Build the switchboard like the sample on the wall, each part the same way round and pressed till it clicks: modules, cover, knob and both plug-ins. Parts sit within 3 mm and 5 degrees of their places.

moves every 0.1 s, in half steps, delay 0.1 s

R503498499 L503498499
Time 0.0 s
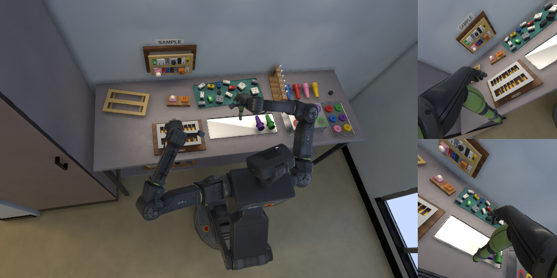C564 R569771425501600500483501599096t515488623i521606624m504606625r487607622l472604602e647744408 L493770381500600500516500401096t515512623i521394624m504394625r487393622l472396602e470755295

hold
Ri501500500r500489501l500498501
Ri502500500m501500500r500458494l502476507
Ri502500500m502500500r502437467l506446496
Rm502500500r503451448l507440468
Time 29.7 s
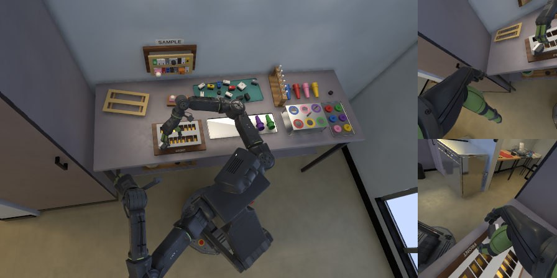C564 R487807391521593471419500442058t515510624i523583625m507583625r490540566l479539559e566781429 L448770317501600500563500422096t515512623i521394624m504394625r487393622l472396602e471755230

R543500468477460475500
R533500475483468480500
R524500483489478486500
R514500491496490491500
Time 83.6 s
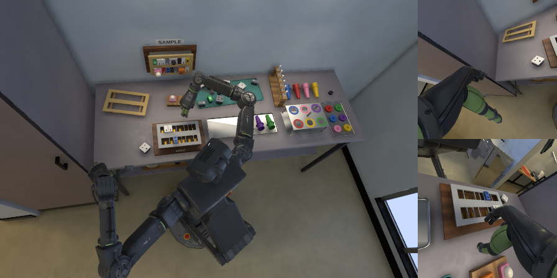C564 R508819448499600501443500418056t515511624i524582625m506582625r490541565l479540559e585783446 L421770328501600500563500422096t515512623i521394624m504394625r487393622l472396602e444756241

R599500574500562500500l500499501e600506468
R599498574500562500500e594508463
R599498574500560500500e581506461
R598498576500562500500e573502459
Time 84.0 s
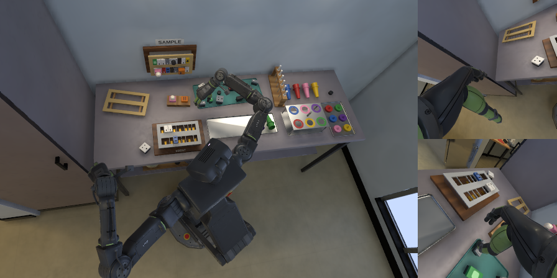C564 R529819464499600501412500453056t515511624i524582625m506582625r490540566l479539560e608784439 L421770328500600500563500422096t515512623i521394624m504394625r487393622l472396602e444756241

R596502575498562499500
R596506572498560499500
R588514566501554498500
R559530547501538498500
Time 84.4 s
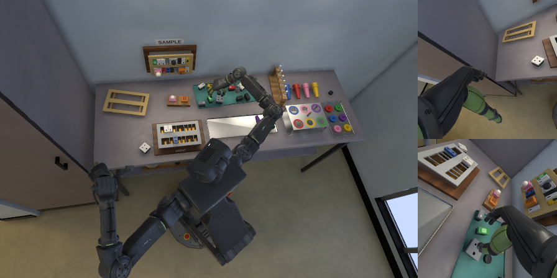C564 R548820478500600500400500491056t515511624i524582625m506582625r490540566l478539560e622785431 L421770328500600500563500422096t515512623i521394624m504394625r487393622l472396602e444756241

R526540523501518498500
R508530506501506498500
hold
hold
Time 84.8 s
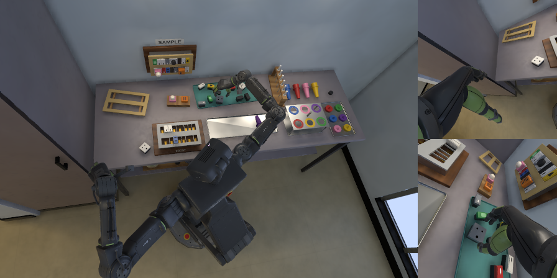C564 R557827484501600500401501510056t515511624i524582625m506582625r490540566l478539560e626787428 L421770328500600500563500422096t515512623i521394624m504394625r487393622l472396602e444756241

hold
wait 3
R497498501
R493498501
hold
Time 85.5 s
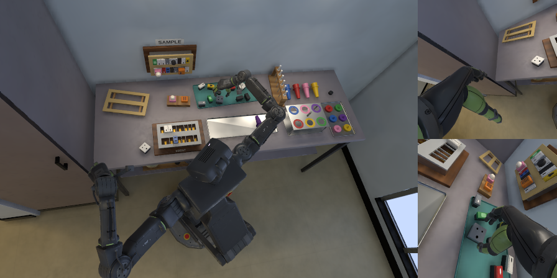C564 R556826484501600500400501510056t515511624i524582625m506582625r490540566l478539560e626787428 L421770328500600500563500422096t515512623i521394624m504394625r487393622l472396602e444756241

hold
hold
R498516499499500502500
R497530501
